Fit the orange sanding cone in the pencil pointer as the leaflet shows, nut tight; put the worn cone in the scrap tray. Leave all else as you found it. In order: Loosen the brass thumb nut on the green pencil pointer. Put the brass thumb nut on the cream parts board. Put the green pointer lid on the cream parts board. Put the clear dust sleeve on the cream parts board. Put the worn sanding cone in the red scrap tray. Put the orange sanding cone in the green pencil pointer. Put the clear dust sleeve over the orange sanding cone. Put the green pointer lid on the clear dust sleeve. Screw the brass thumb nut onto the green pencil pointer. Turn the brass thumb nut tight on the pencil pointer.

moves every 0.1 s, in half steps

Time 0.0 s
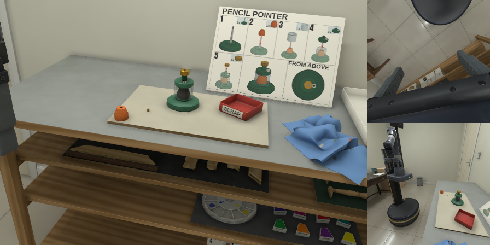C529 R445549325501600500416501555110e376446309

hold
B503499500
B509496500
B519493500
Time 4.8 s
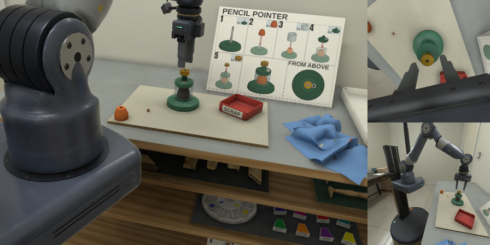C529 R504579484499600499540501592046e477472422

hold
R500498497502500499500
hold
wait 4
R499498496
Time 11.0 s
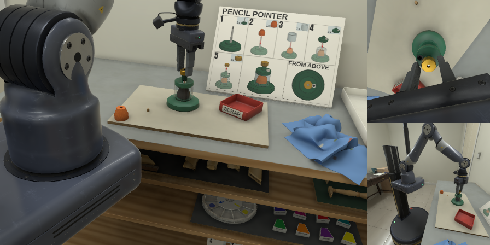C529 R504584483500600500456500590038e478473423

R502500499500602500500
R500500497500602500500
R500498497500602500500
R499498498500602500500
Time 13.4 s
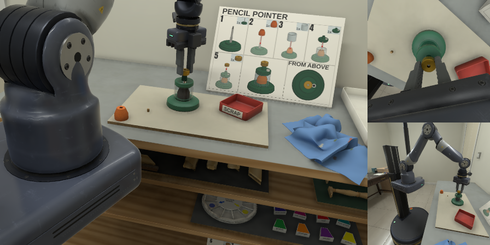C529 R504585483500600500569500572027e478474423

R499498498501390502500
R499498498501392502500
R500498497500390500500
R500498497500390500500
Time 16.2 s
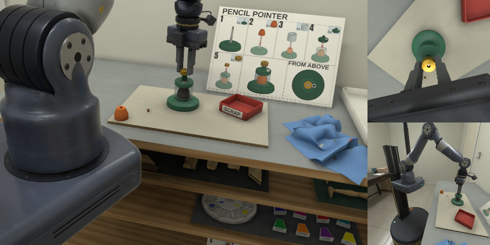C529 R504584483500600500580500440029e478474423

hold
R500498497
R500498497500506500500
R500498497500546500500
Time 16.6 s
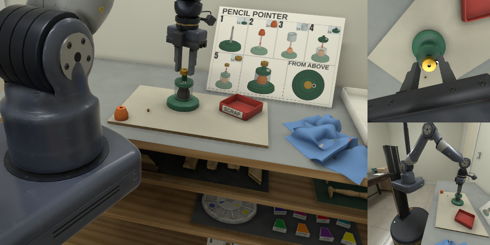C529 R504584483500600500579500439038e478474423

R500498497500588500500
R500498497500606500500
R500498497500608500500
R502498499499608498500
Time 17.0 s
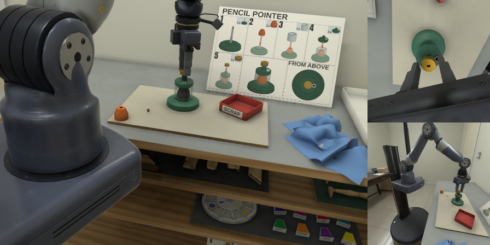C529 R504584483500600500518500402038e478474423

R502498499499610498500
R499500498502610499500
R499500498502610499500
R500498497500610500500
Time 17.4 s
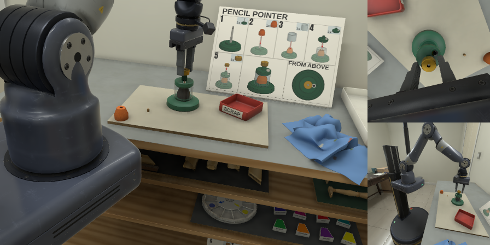C529 R504584483500600500448500415038e478474423

R500498497498608501500
R500498497500610500500
R499498498499610498500
R499498498499608498500
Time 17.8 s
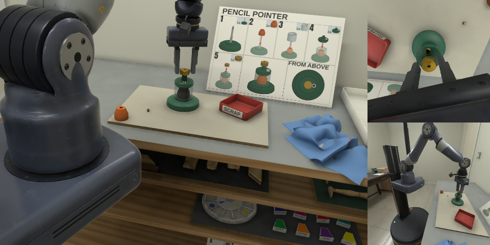C529 R504584483500600500402500480038e478474423

R499498498500610500500
R500498497500610500500
R500498497500610500500
R500500497500608500500
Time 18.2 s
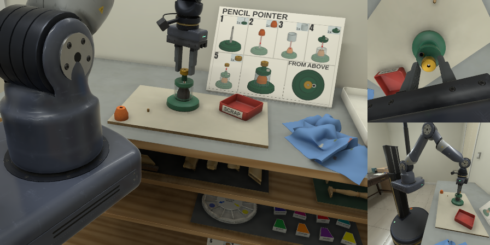C529 R504584483500600500419500559038e478474423

R500498497500608500500
R499498498499608498500
R499498498499608498500
R500500500502608499500
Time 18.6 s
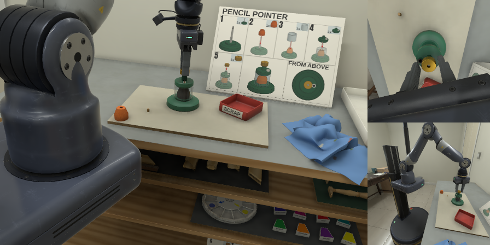C529 R504584483500600499489501599038e478474424

R502498499502608499500
R500498497500610500500
R500498497500608500500
R500498497500610500500
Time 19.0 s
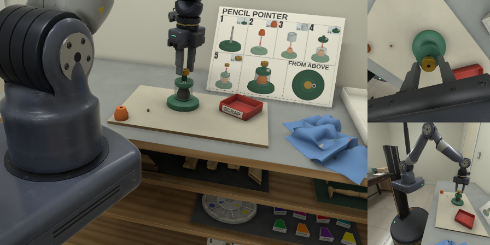C529 R504584483500600500566500576038e478474423

R500498497499608498500
R499498498499610498500
R499500498500604500500
R499498498500564500500
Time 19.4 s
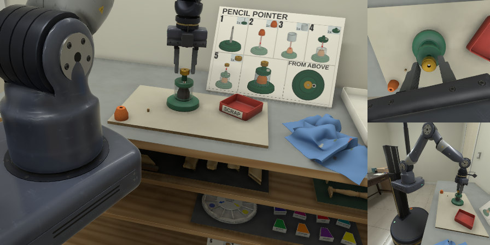C529 R504584483500600500600500503038e478474423

R500498497
hold
R500498497502500499463
hold
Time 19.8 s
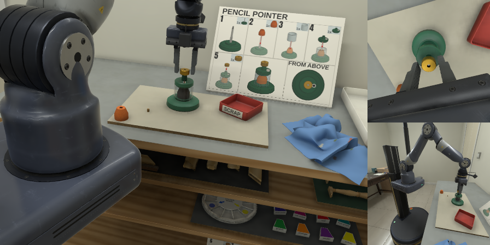C529 R504584483500600500599500485035e478473423

R499498498500500500500
hold
R499500498500492500500
R499500498500454500500
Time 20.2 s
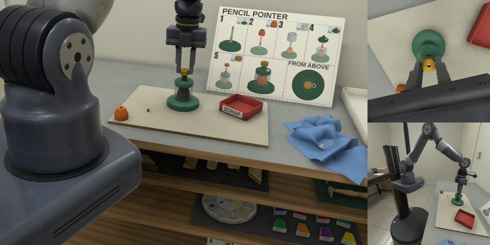C529 R504584483500600500599500487027e478473423

R499500498501412502500
R499500498501394502500
R499500498500392500500
R499500498501392502500
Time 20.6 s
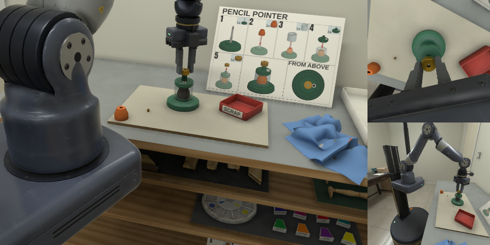C529 R504584483500600500588500547027e478473423

R499500498500390503500
R499500498498392501500
R499500498501392502500
R499500498501390502500
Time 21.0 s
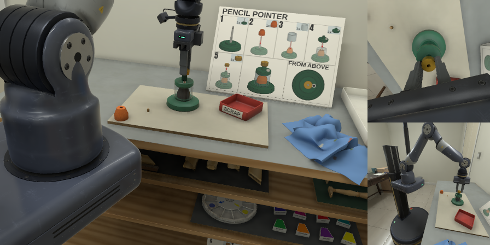C529 R504584483500600500525500597027e478473423

R499500498500390500500
R499500498500390500500
R499500498501388502500
R499498498500392503500
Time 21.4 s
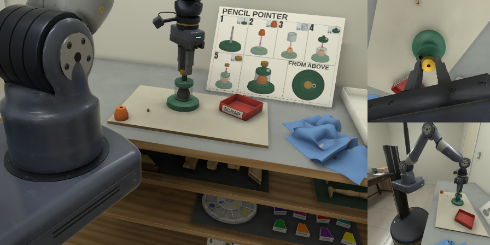C529 R504584483500600500437500578027e478473423

R499498498500390500500
R499500498501390502500
R499500498501390502500
R499500498501390502500
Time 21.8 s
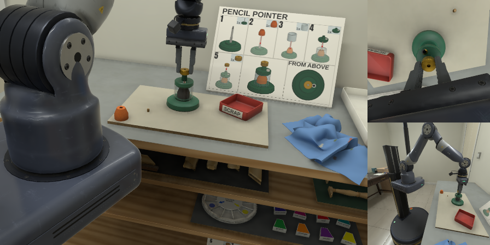C529 R504584483500600500400500506027e478473423

R499498498501392502500
R499498498501390502500
R499498498501390502500
R499498498501390502500
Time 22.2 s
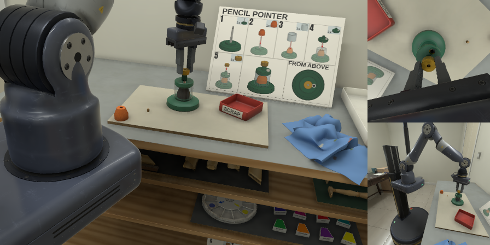C529 R504584483500600500421500438027e478473423

R499498498501390502500
R500498497500390500500
R500498497500392500500
R499498498498392501500
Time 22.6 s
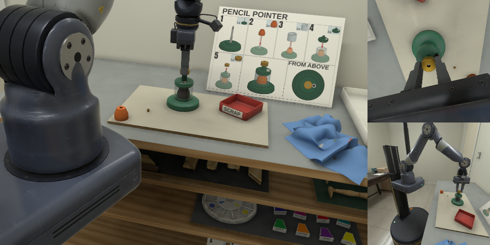C529 R504584483500600500503500400027e478473423

R499498498498390501500
R499498498501390502500
R500498497501400502500
R500500497500434500500
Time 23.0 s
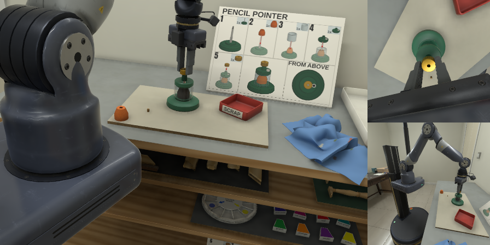C529 R504584483500600500574500432027e478473423

hold
hold
hold
R499500498500500500511
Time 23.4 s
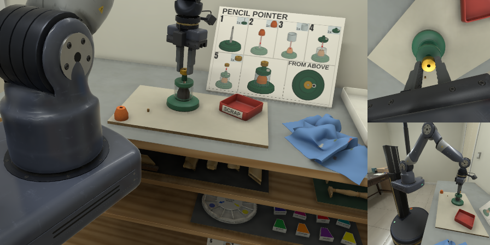C529 R504584483500600500580500440027e478473423

hold
hold
hold
R502498499500524500500
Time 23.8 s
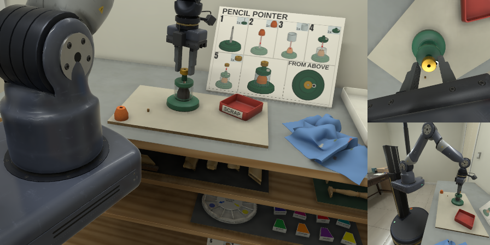C529 R504584483500600500579500439038e478474423

R500498497500568500500
R500498497500600500500
R500498497500608500500
R500498497500610500500
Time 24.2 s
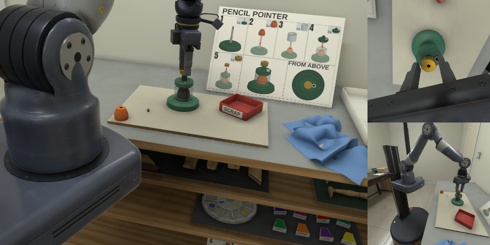C529 R504584483500600500518500402038e478474423

R499498498499610498500
R500498500499610498500
R500498500500610500500
R500498497500608500500
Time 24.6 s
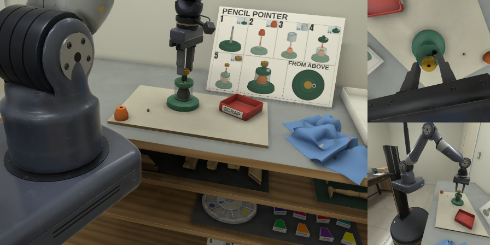C529 R504584483500600500440500420038e478474423

R500498497499608498500
R500498497499610498500
R499498498500610500500
R499498498502610499500
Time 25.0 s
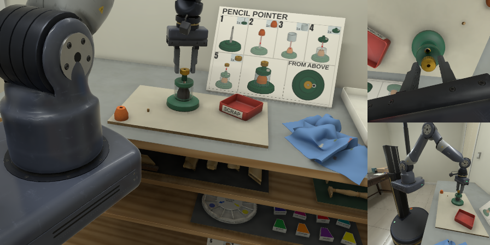C529 R504584483500600500400500491038e478474423

R500500497499610498500
R500500497500608500500
R500498497500610500500
R500498497500610500500
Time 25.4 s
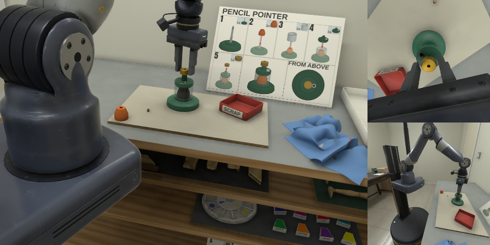C529 R504584483500600500419500559038e478473423

R499498498500608500500
R499498498500610500500
R500498497499610498500
R502500499499608498500
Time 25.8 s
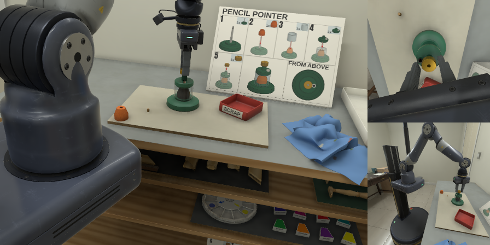C529 R504584483500600500499500600038e478473423

R500500500500608500500
R499498498502608499500
R500498497500612497500
R500498497500610500500
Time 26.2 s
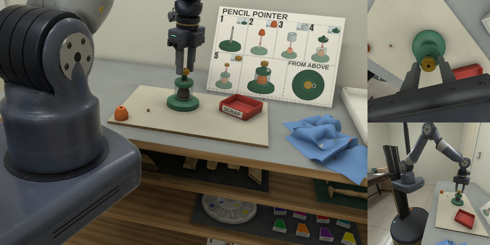C529 R504584483500600500573500568038e478473423

R499498498500610500500
R500498497500610500500
R500498497500608500500
R500498497500586500500
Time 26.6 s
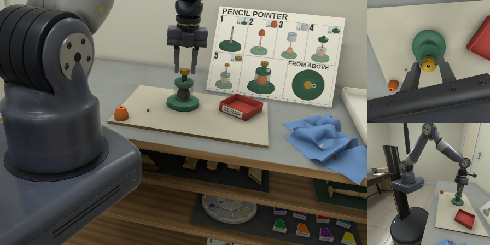C529 R504584483500600500600500495038e478473423

R499498498499540498500
hold
R499500498500500500500
R500500497500500500463
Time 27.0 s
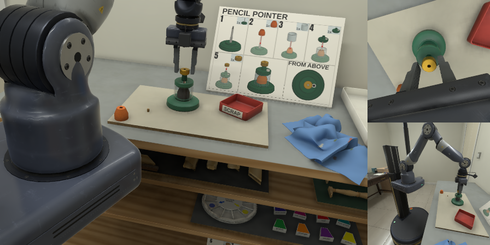C529 R504584483500600500599500485038e478474423

hold
hold
hold
hold
hold
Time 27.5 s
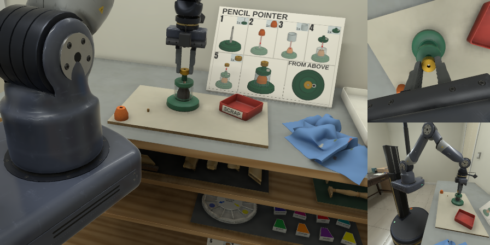C529 R504584483500600499599500485027e478474423

R500498500501476502500
R500498500501432502500
R500498500503402500500
R499498498501390502500
